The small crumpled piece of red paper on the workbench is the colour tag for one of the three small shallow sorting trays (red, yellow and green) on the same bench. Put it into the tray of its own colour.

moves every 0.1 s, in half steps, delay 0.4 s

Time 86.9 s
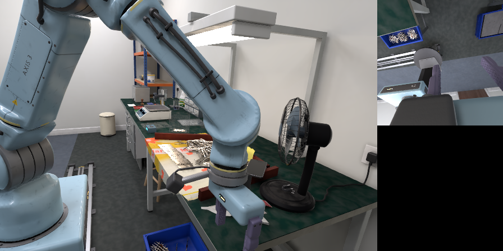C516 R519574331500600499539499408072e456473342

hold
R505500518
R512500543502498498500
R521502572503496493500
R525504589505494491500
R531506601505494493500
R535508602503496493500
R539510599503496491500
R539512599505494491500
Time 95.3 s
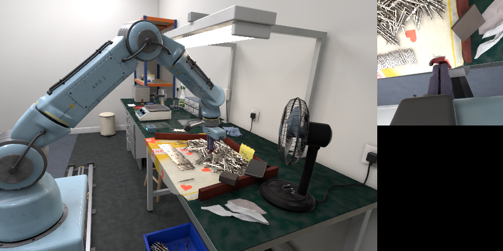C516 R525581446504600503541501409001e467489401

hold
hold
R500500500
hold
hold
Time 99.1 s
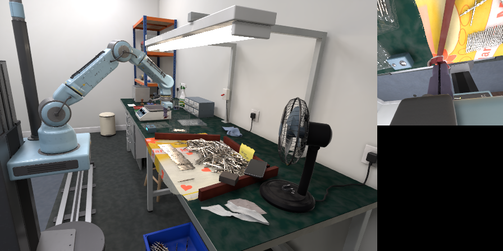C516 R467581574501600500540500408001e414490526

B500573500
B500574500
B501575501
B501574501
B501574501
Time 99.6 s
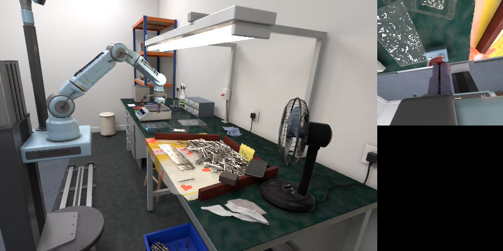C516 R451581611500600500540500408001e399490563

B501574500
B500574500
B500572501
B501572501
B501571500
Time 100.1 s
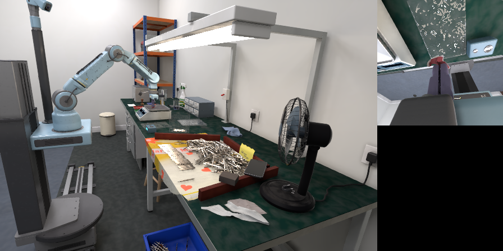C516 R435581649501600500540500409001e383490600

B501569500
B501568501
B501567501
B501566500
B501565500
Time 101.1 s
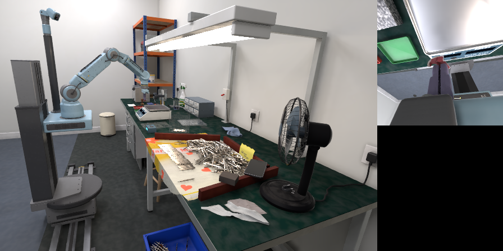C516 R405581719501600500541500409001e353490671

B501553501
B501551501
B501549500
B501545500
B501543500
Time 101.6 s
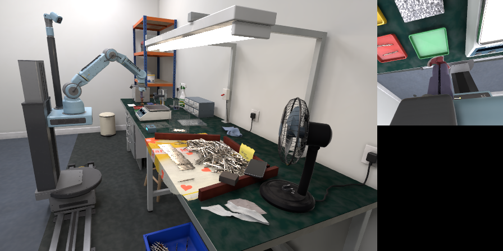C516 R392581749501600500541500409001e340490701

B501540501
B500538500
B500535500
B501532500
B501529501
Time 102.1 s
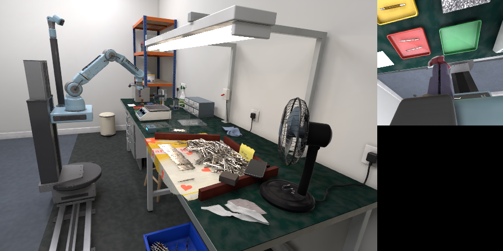C516 R382581773501600500541500409001e330490725

B500526500
B500523500
B501519500
B501516500
B500513500
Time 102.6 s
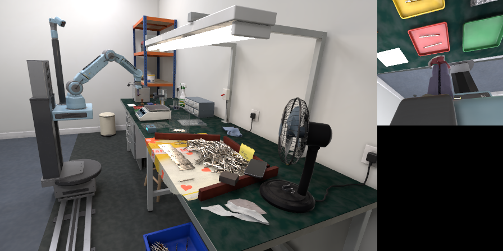C516 R375581790500600500541500409001e323490742

B500510500
B500507500
hold
hold
hold
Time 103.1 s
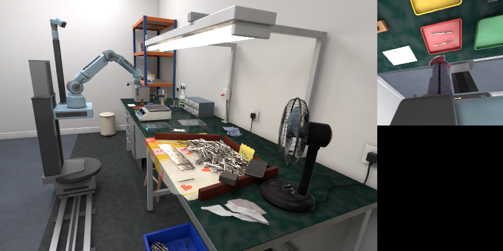C516 R371581800500600500541500409001e319490751

hold
hold
R506522497
R509544493
R511566492
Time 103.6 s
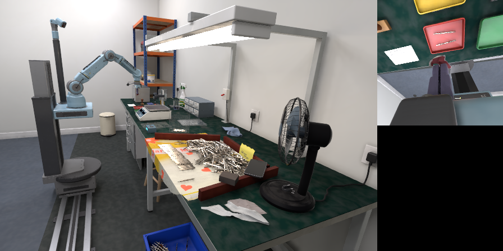C516 R371581801500600500541500409001e318490753

R509576493
R509582495
R507582495
R503568495
R502556498
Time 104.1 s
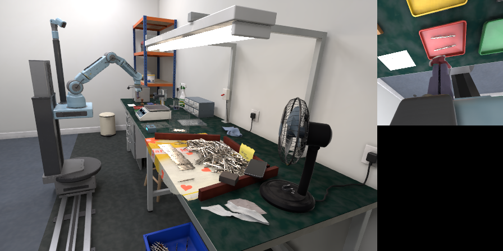C516 R372592800500600500541500409001e322494754

R500540500
R500530500
R500524500
R500518500
R500510500
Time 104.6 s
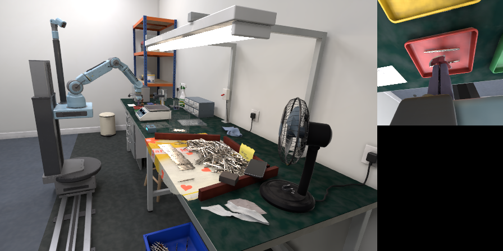C516 R374611799500600500541500409001e328505758

hold
hold
hold
R500500500500500500531
hold
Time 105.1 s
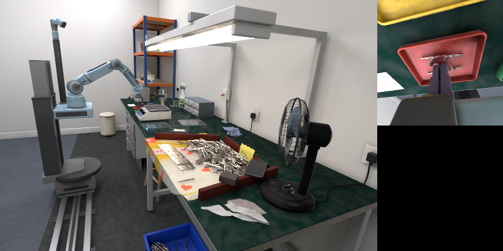C516 R374616799500600500541500409001e330508759

hold
hold
hold
hold
R498490502
R497476505
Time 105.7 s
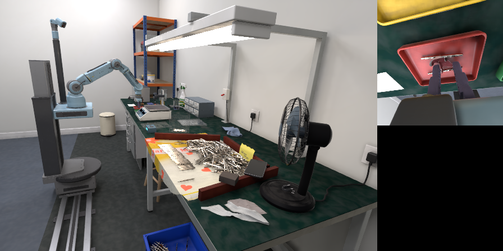C516 R374616799500600500541500409030e330508759

R491458505
R486444504
R482428501500500500539
R477418495
R474418492
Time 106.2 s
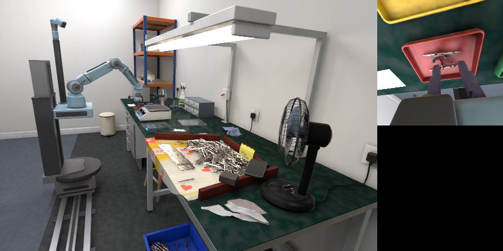C516 R373612800500600500541500409032e329507759

R476432489
R485456492
R493482497
hold
R500500500
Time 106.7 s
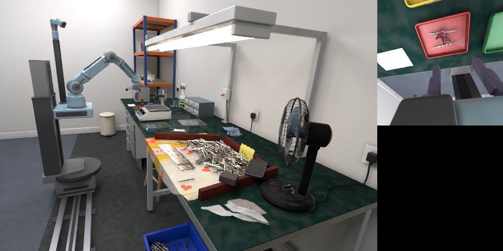C516 R367592799501600501541500409064e320493755

hold
hold
hold
hold
hold
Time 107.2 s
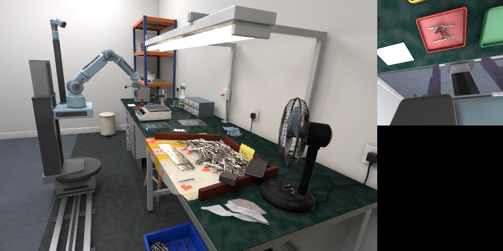C516 R366588798500600500541500409071e318489752

hold
hold
hold
hold
hold
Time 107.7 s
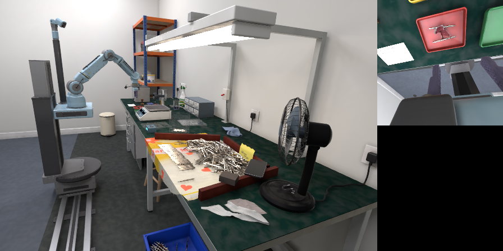C516 R366588798500600500541500409071e318489752

hold
hold
hold
hold
hold
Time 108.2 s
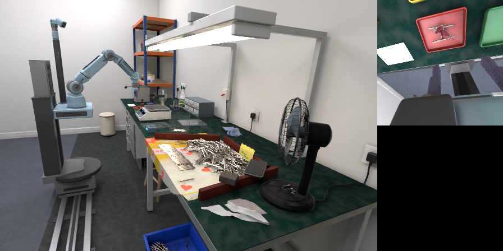C516 R366588798500600500541500409071e318489752

done
